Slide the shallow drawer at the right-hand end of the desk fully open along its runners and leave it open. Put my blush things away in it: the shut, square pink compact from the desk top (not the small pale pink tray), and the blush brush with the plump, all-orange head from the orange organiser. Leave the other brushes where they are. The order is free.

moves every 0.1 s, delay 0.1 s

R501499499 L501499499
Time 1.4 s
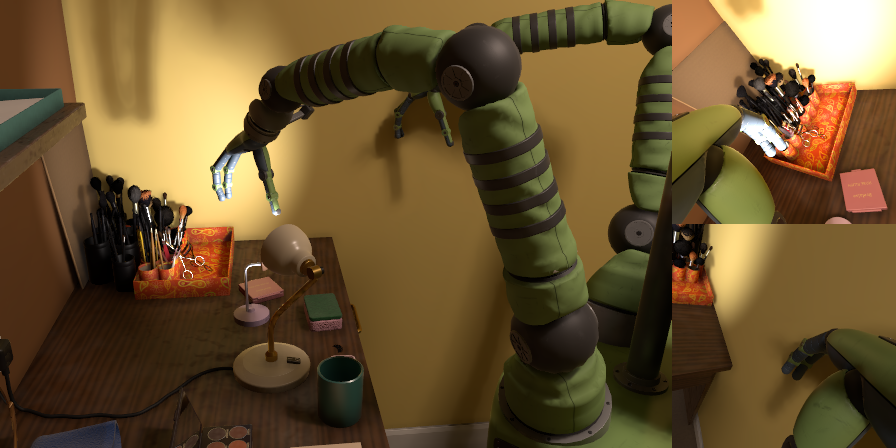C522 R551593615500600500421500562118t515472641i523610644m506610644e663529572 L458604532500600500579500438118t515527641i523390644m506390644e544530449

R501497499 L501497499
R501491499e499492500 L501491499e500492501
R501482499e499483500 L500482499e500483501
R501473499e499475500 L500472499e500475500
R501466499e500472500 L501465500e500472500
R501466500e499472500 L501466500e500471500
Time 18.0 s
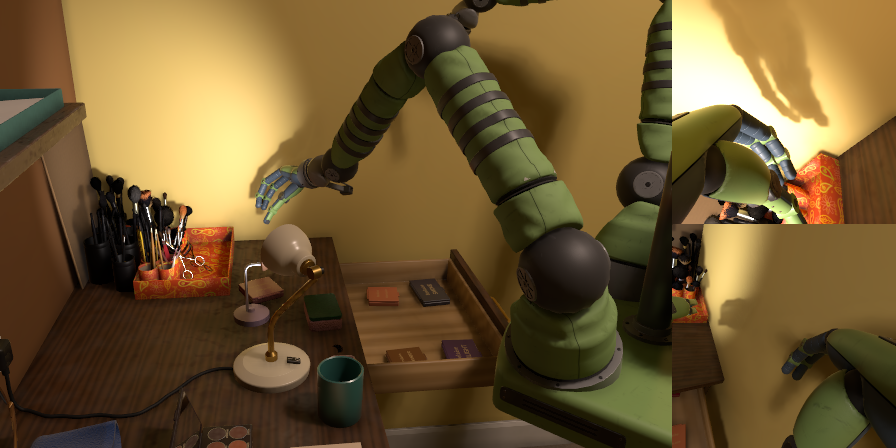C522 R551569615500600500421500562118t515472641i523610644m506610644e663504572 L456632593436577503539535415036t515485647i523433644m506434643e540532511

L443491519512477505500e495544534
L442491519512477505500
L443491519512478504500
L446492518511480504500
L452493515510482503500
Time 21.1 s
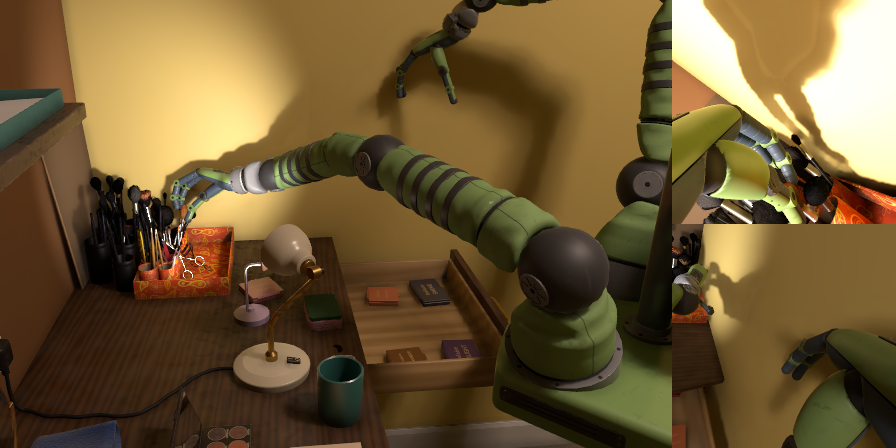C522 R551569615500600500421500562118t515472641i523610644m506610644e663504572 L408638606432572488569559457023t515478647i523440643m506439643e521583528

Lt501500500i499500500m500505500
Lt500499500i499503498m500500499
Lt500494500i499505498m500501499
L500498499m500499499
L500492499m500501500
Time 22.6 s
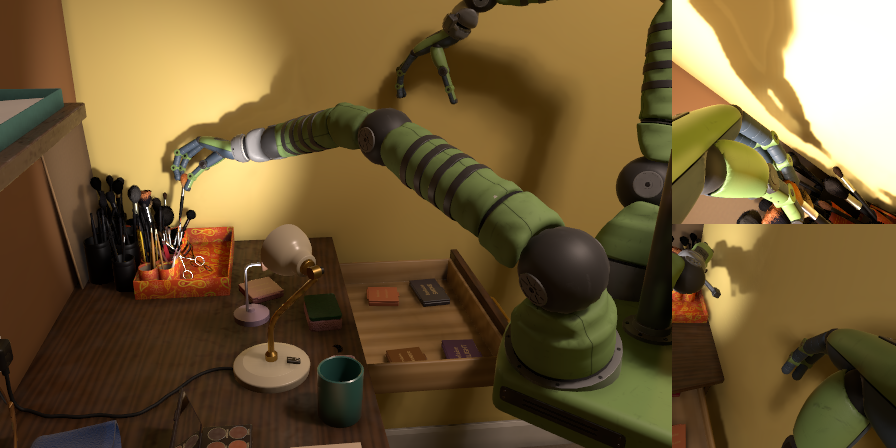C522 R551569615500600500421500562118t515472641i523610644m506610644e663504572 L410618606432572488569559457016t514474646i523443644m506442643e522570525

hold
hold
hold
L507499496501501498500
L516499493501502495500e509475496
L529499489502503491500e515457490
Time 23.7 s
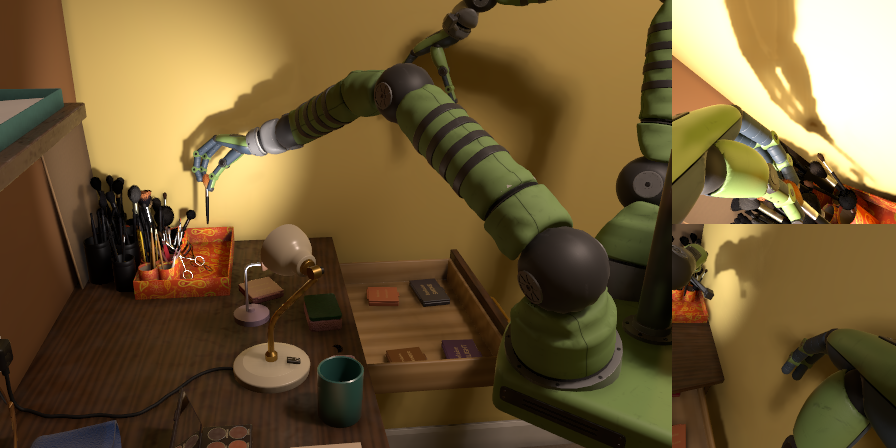C522 R551569615500600500421500562118t515472641i523610644m506610644e663504572 L426618601444583496575548455016t514474646i523443644m506442643e529548519

L569503475505508477500
L569503476505508477500
L569504476505508477500
L568506476505508477500
L568509476505508477500
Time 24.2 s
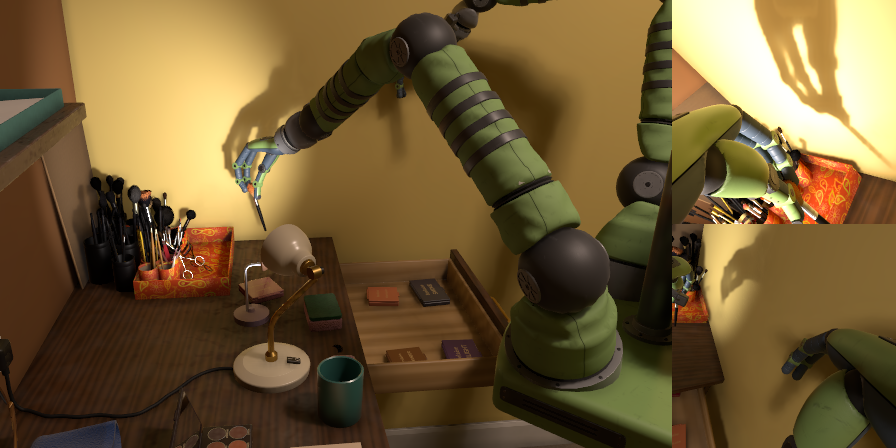C522 R551569615500600500421500562118t515472641i523610644m506610644e663504572 L454620593471595507581529449016t514474646i523443644m506442643e533528502

L567512476505508478500
L566515476504508478500e496483465
L565518475504508479500
L564522475504507479500
L564525475505507479500
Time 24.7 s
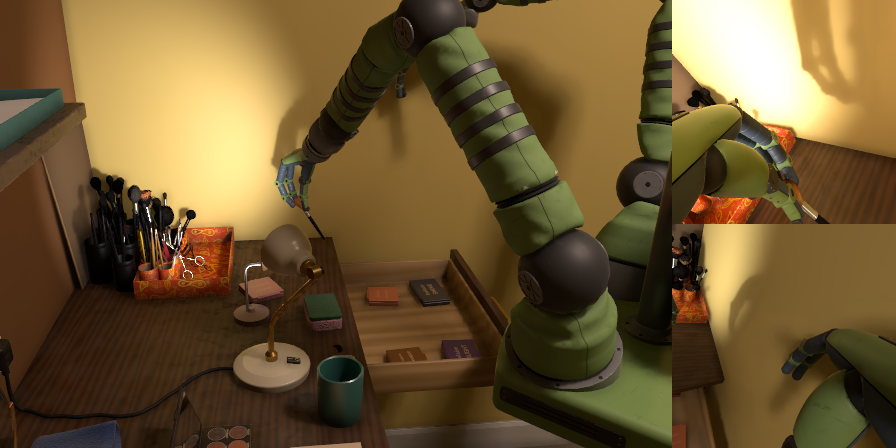C522 R551569615500600500421500562118t515472641i523610644m506610644e663504572 L482625585500599516581509442016t514474646i523443644m506442643e533519488

L562528475505507480500
L562531475504507481500
L560535475504507481500
L559538475504507482500
L558540475504506482500
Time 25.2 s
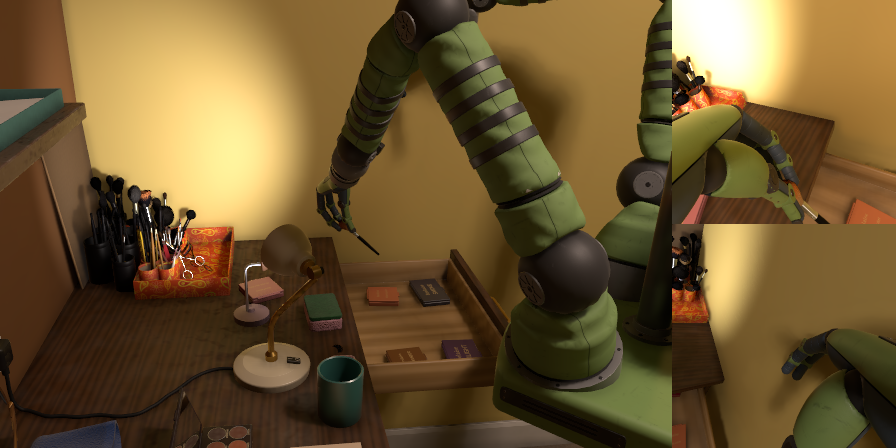C522 R551569615500600500421500562118t515472641i523610644m506610644e663504572 L507636577527594521575493434016t514474646i523443644m506442643e533516482

L557541475504506483500e515506529
L556541475504505483500
L555542475504506484500
L554544476504506484500
L551547477503506485500
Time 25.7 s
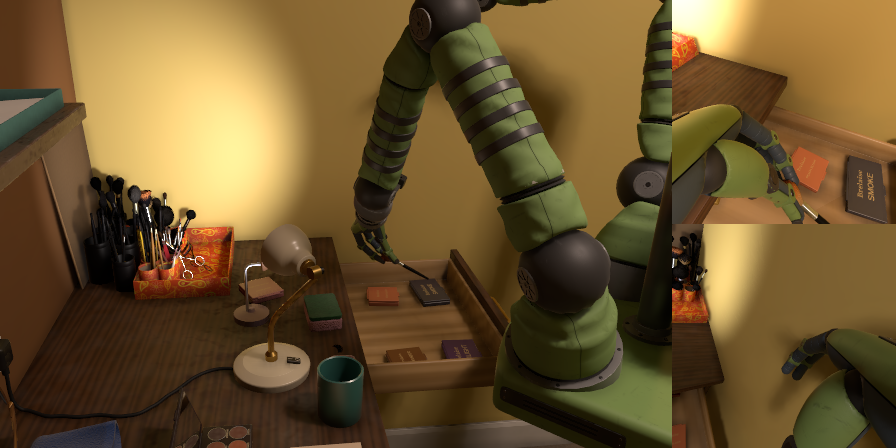C522 R551569615500600500421500562118t515472641i523610644m506610644e663504572 L531652568550584522566480428016t514474646i523443644m506442643e539519493

L542552481503504487500
L532555486502503490500
L520553491e487546542
L510546495
L504537497
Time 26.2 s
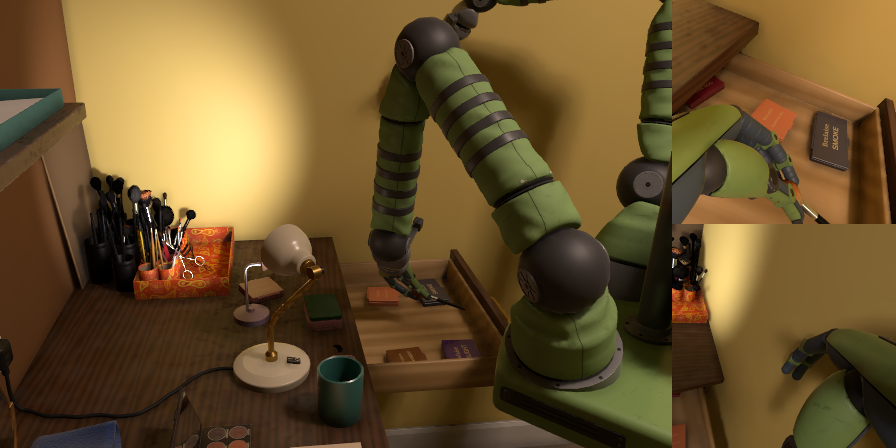C522 R551569615500600500421500562118t515472641i523610644m506610644e663504572 L548671561564574522558473423016t514474646i523443644m506442643e535533509

L501529499
L501523499
L500519499t500496500i500504499m500501500
L500513499t500499500i500501500
Lt500501500i500499500m500499500
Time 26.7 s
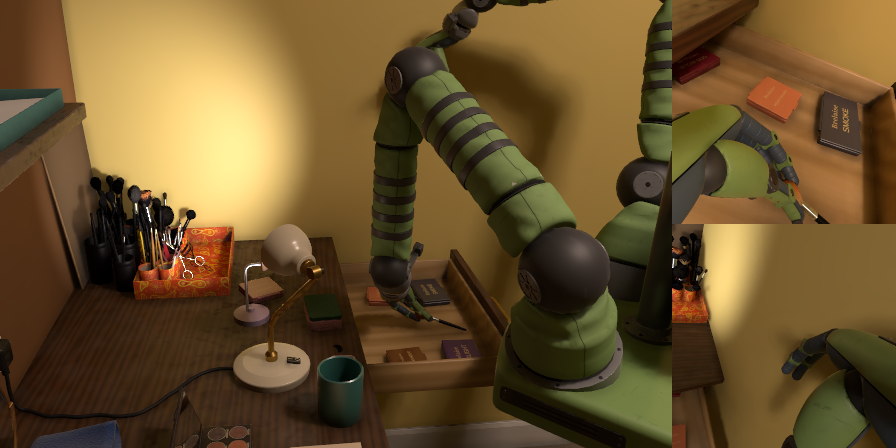C522 R551569615500600500421500562118t515472641i523610644m506610644e663504572 L549683561565573522557472423016t514474646i523443644m506442643e533544518

Lt500502500
Lt500503500i500497500m500497500
Lt500503500i500497500m500497500
Lt500507500i500494500m500494500
Lt500507500m500496500
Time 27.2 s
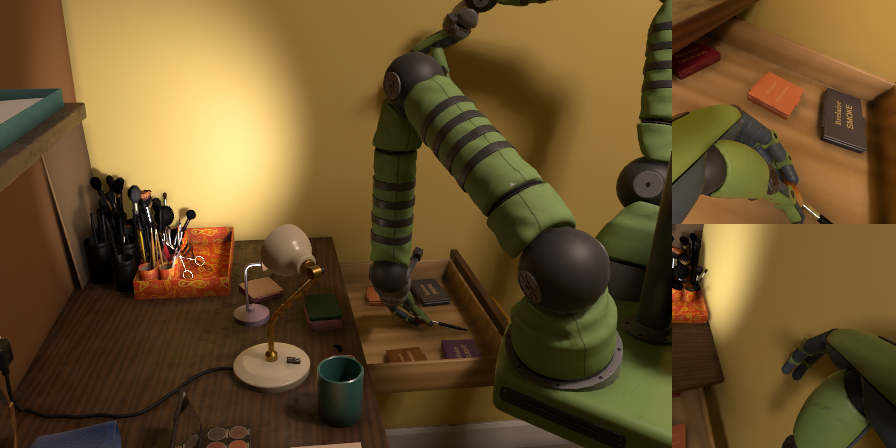C522 R551569615500600500421500562118t515472641i523610644m506610644e663504572 L548685561565573522557472423021t514476646i523440644m506440644e532546519

hold
hold
Lt501501500
hold
hold
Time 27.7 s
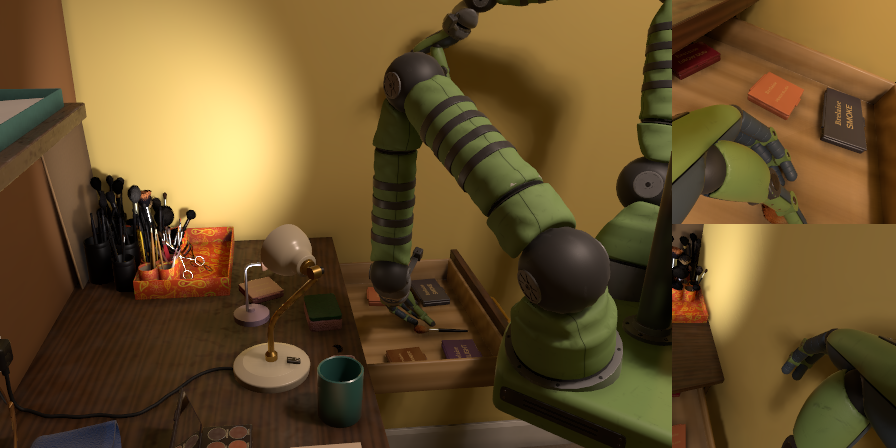C522 R551569615500600500421500562118t515472641i523610644m506610644e663504572 L549685561565573522557472423032t514483647i523435644m506436644e532546519

hold
hold
L500498499
L498492499t500506500i500494500m500494500
L494484498t500509499i500491499m500491500
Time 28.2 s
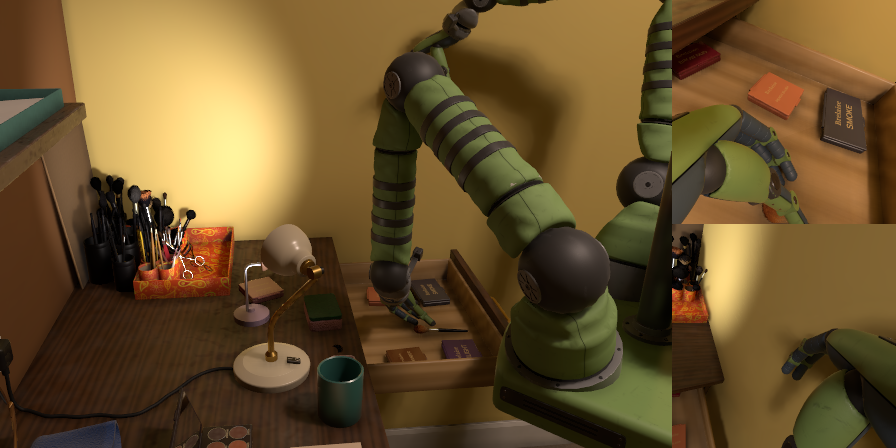C522 R551569615500600500421500562118t515472641i523610644m506610644e663504572 L548685561565573522557472423032t515483647i523435644m506436644e532546519

L488471497
L482461497499498501500t500502500i500499500m500499500
L475454505497493502500t500505499i500497500m500496500
L470453515494488504500t500510499i500491500m500491500
L467456526491483505500t500515498i500485500m500485500
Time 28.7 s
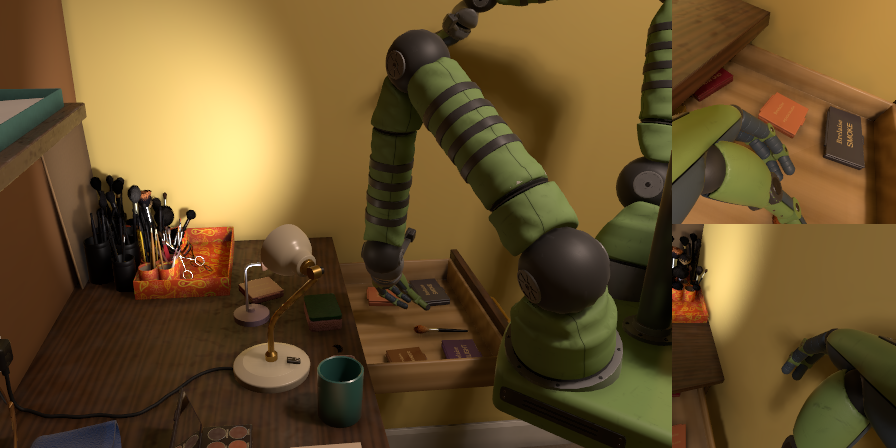C522 R551569615500600500421500562118t515472641i523610644m506610644e663504572 L542673561563574523561472426050t515491646i523426644m506426644e532536511

L465460532490480507500t500518497i500483500m500483500e520469477
L466463534489479507500t500516500i500485500m500484500e519475482
L466464533489478508500t501506500m500490500e517481486
L465466530489478508500t500505499e514485490
L463469525489478507500t500504498e512489494
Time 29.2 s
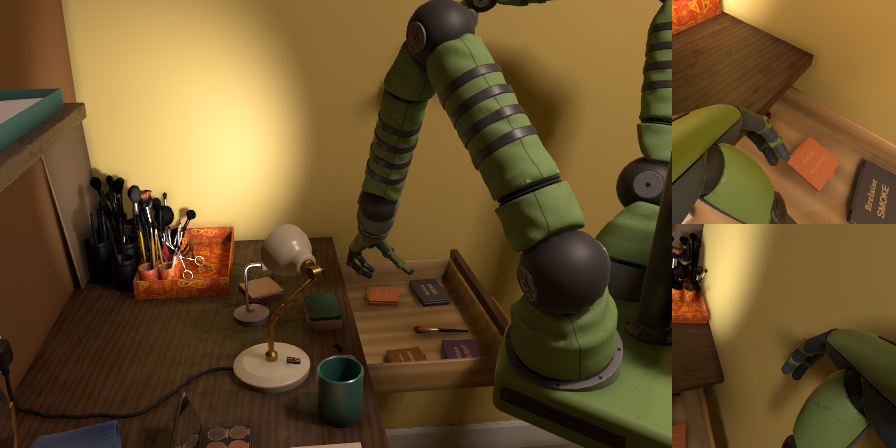C522 R551569615500600500421500562118t515472641i523610644m506610644e663504572 L528659574549583527580469449092t515511645i523405644m506404644e539524501

L461473516488478507500e510493498
L459476509488478507500
L456479500489478508500
L453483493489478508500
L450487484489478508500
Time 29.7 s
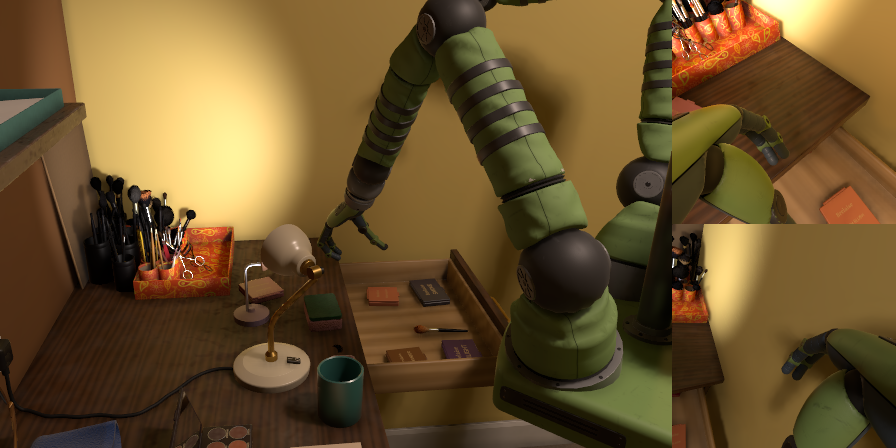C522 R551569615500600500421500562118t515472641i523610644m506610644e663504572 L511649579534591526594471480096t515515643i523404644m506404644e543521500

L448490478488478508500
L447491474488478508500e504505509
L446491472489478508500e502507511
L446492471489478508500e500509512
L446493471489478507500e497512514
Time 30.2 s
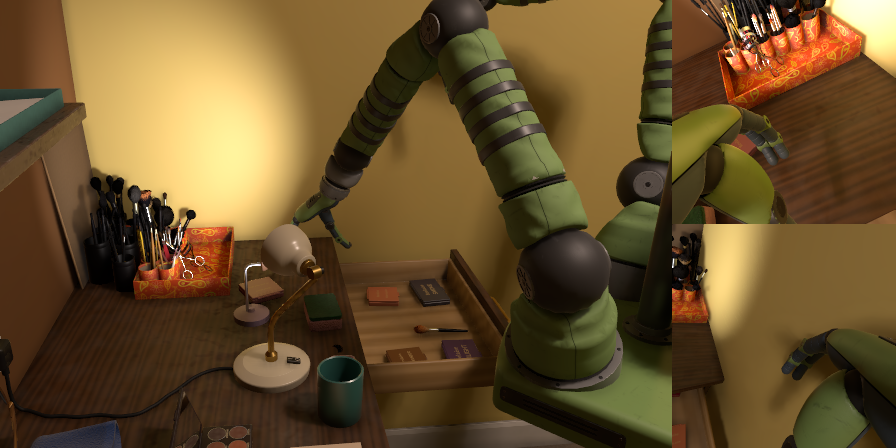C522 R551569615500600500421500562118t515472641i523610644m506610644e663504572 L490646569518597519597480512096t515515643i523404644m506404644e544522502

L446493471488478507500
L446493472488478507500
L449493473489480507500
L454494476490482507500
L464495480492486506500
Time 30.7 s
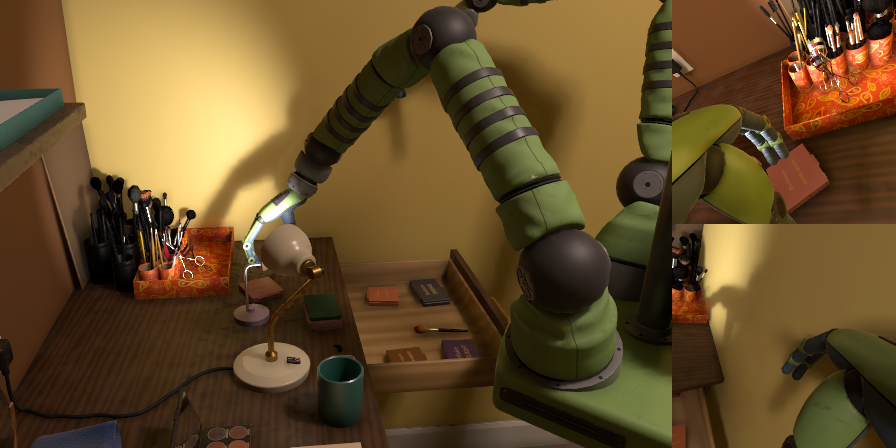C522 R551569615500600500421500562118t515472641i523610644m506610644e663504572 L468644558505600507591493542096t515515643i523404644m506404644e541527507

L473497485494489504500e494514512
L484497490t500501498
hold
hold
L499499499500499501500
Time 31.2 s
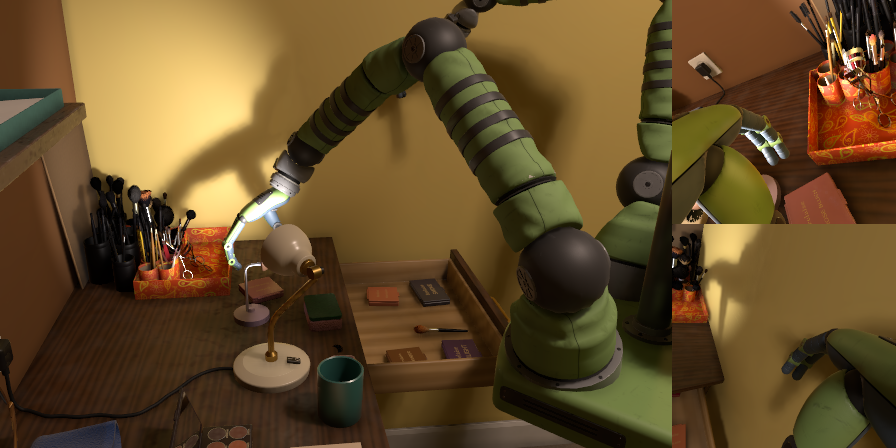C522 R551569615500600500421500562118t515472641i523610644m506610644e663504572 L459643553501600500585499553095t515514643i523404644m506404644e539531511

hold
hold
hold
L500507499
L500516499
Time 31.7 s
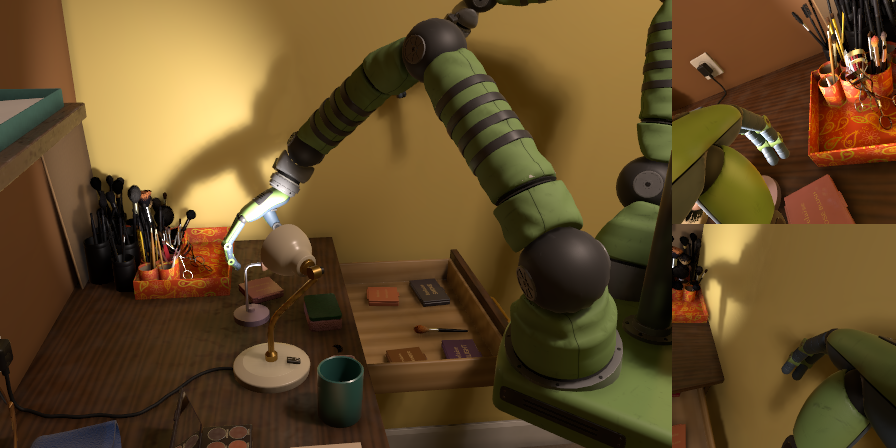C522 R551569615500600500421500562118t515472641i523610644m506610644e663504572 L459643553500600500585500553095t515515643i523404644m506404644e539532511

L501526499
L501531499
L501532499
L501530499500501500500e497518514
L501527499e498517514
